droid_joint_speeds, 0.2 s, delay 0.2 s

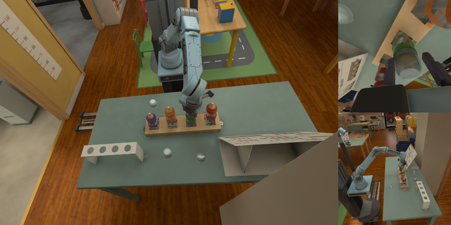R joints -25 43 -25 73 -4 79 21, 656 114 136, 0 0 -100, -71 -70 0, 55. Torso joints 497. Base. Camera 1086 75 806, -56 -10 -82, 2 99 -13

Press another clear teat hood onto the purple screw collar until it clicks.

[0.09, -0.05, -0.02, -0.50, -0.38, 0.47, -0.31, 0.24, 0.000, 0.000, 0.000, 0.00]
